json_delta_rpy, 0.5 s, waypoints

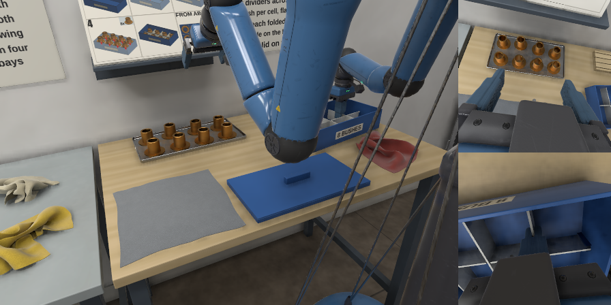R 455 -415 37, 0 0 -100, -9 -100 0, 2. L 515 156 338, 72 -19 -67, -25 -97 0, 94. Base. Camera -217 606 500, 72 -51 -47, -60 -80 -5

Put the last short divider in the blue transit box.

{"right": {"position": {"x": -0.7, "y": -0.2, "z": -3.9}, "rotation": {"roll": -0.1, "pitch": 0.1, "yaw": -0.5}, "grip": 0.22}, "left": {"position": {"x": -0.2, "y": -0.5, "z": 0.0}}, "base": {"forward": 0.2, "left": 0.1, "turn_left": 0.0}}
